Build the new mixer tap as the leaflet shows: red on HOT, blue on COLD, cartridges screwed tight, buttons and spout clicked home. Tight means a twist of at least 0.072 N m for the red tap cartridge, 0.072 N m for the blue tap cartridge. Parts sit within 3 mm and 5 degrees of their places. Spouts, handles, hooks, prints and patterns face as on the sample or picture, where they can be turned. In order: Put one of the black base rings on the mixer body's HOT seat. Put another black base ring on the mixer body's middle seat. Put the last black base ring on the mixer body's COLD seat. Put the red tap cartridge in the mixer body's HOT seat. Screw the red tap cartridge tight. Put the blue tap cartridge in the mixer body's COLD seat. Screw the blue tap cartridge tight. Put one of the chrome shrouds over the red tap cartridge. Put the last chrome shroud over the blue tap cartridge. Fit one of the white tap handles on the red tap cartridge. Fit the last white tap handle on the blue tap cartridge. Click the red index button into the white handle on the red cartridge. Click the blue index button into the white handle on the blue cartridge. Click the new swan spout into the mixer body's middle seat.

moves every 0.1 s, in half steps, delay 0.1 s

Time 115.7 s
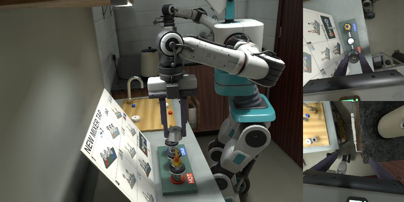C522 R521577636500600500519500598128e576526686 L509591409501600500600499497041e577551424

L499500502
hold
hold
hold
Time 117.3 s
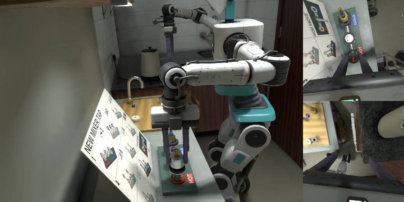C522 R521577636500600500519500598128e576525686 L509612404500600500600500496041e582551424

L500508500
hold
hold
L500500500
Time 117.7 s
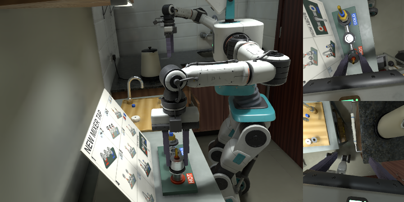C522 R521577636500600500519500598128e576525686 L509613404500600500600500496041e582551424

hold
hold
hold
L500500500500500500514
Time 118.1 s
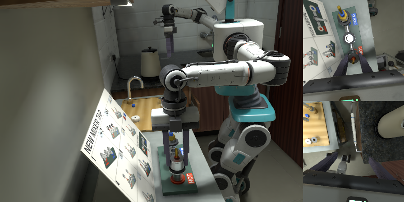C522 R521577636500600500519500598128e576525686 L509613404500600500600500496041e582551424

hold
hold
hold
L500494500
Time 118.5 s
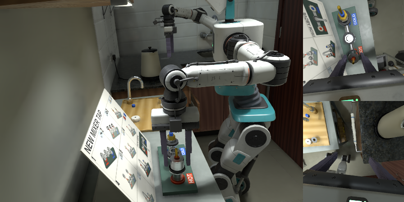C522 R521577636500600500519500598128e576525686 L509613404500600500600500496055e582551424

L499480504
L498468517
L497464543
L497468570500500500503
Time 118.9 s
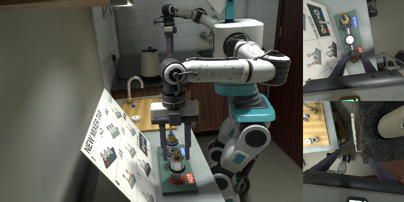C522 R521577636500600500519500598128e576525686 L509609406499600500600501497055e582551424

L496480590
L496494601
L497504604501500498500
L495508605
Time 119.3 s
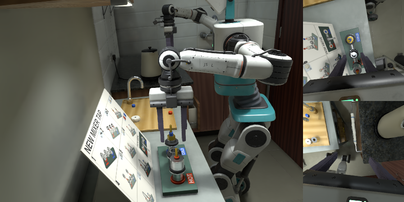C522 R521577636500600500519500598128e576525686 L508605427499600499600501497058e583550424

L495508605
L495508605
L495508605
L495510605
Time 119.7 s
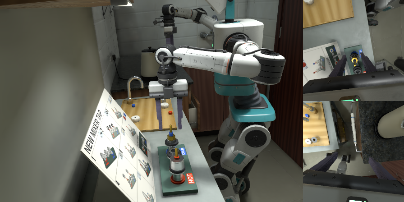C522 R521577636500600500519500598128e576525686 L507606450500600499600500497058e578550424

L495510602
L495508602
L497508604
L495510605
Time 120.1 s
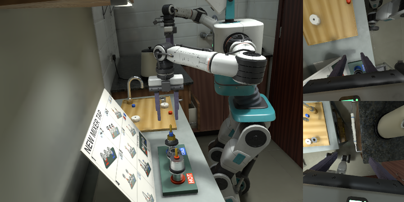C522 R521577636500600500519500598128e576525686 L506608473499600499600501497058e566549426

Re500500500 L494508604e421494529
L495508602e419490538
L495508602
L497510604
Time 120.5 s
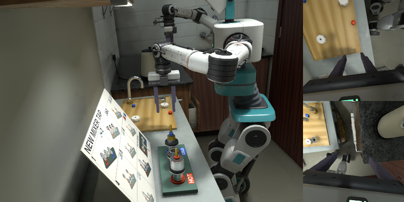C522 R521577636500600500519500598128e576525686 L505610496500600499600500497058e548549432

L495508605
L495508605
L497508604
L495508602e431498581
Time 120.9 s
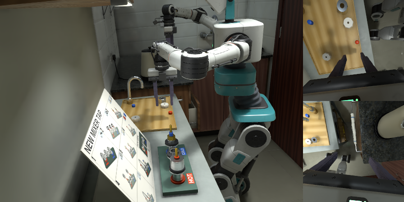C522 R521577636500600500519500598128e576525686 L504612516500600499600500497058e529549446

L494508604e437496586
L495510605e445498590
L497510604e452502597
L495510600e461502596
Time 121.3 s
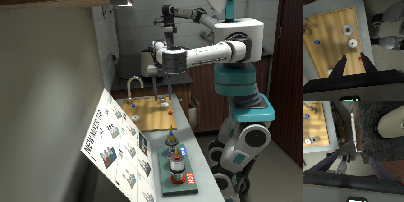C522 R521577636500600500519500598128e576525686 L503614540500600499600500497058e515548466

L496510595
L497512585
L497514564
L497514543
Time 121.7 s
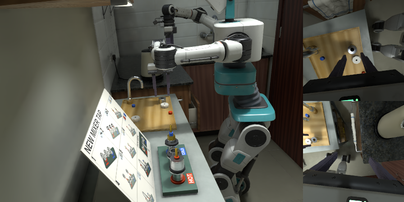C522 R521577636500600500519500598128e576525686 L503617562500600499600500496058e508549486

L498512520
L499508504
L500504500
L500502500
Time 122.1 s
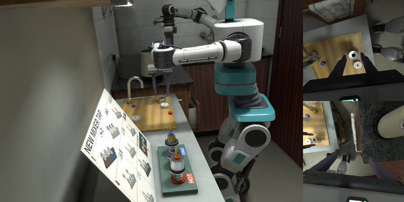C522 R521577636500600500519500598128e576525686 L502619566500600500600500497058e507551491

hold
hold
L500512500
L501524498
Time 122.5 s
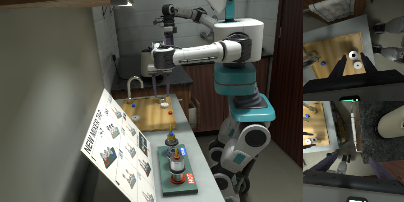C522 R521577636500600500519500598128e576525686 L502619566499600500600501497058e507551491

L501532498
L500532500
L499526502
L500518500
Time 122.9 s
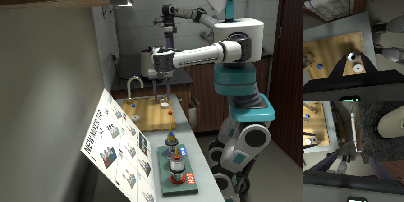C522 R521577636500600500519500598128e576525686 L502625566500600500600500497058e507554491

L500508500
L500502500
hold
L500500500498500499479
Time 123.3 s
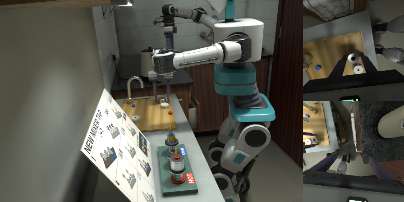C522 R521577636500600500519500598128e576525686 L502628566499600500600501496058e507556491

hold
hold
hold
hold
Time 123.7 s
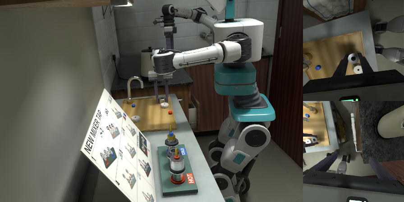C522 R521577636500600500519500598128e576525686 L502628566500600499600500496043e507556492

hold
L500490500
L500474497500500500495
L499456486e500472484
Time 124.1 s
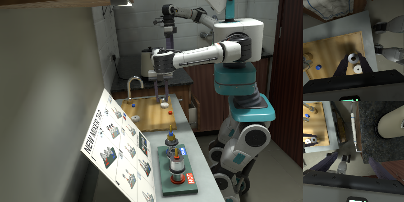C522 R521577636500600500519500598128e576525686 L502627566500600499600500496041e507555492

L502440467e502464464
L504438445e511470443
L502446422e519474421
L504458408e527480412
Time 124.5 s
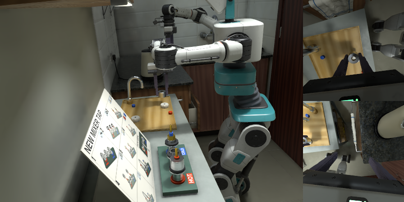C522 R521577636500600500519500598128e576525686 L502615559499600500600501496041e508549484

R500500500 L505466403e534488410
L505474400e542488409
L504478399
L504480399
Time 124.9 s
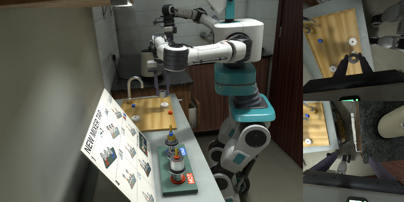C522 R521577636500600500519500598128e576525686 L504607535500600500600500496041e516545464

L505478400
L505480400
L504480399
L504480399
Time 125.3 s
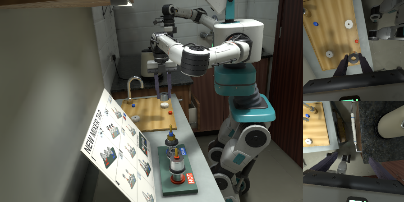C522 R521577636500600500519500598128e576526686 L505602513500600500600500496041e530546446

L505478400
L505480400
L504480399
L504478399
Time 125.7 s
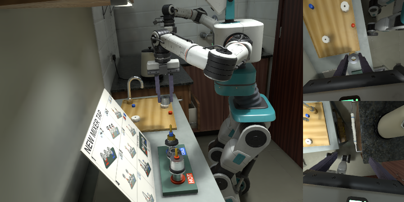C522 R521577636500600500519500598128e576526686 L505598491500600500600500496041e547547433

L504478399
L505480398
L504480399
L504482402
